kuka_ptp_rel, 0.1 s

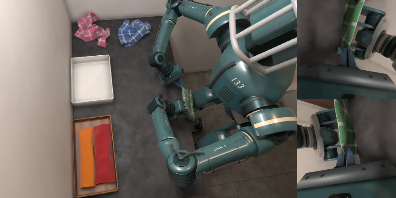R joints 46 56 -80 120 110 -77 -26, 189 -125 44, -66 45 -60, 67 1 -74, 5. L joints 90 16 -119 104 -45 68 -22, 222 20 67, -73 -5 -68, -68 1 73, 3. Torso joints 326. Camera 511 372 1063, -12 -40 -91, -99 15 6

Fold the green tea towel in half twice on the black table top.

R: PTP_REL {A1 0.39, A2 -0.77, A3 0.28, A4 -1.65, A5 0.47, A6 -0.79, A7 -0.61}
R: GRIP(4.0)
L: PTP_REL {A1 -0.41, A2 -0.24, A3 0.17, A4 -1.82, A5 0.36, A6 1.29, A7 -0.97}
L: GRIP(0.0)
